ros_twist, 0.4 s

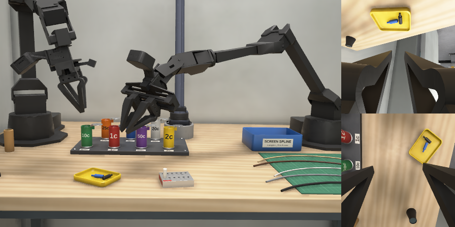R 342 -248 999, -3 26 -97, 99 15 1, 66. L 386 -140 960, 53 -54 -66, 66 75 -8, 17. Camera 1092 -71 1106, -99 4 -16, 3 100 2

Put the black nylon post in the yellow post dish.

finished: true
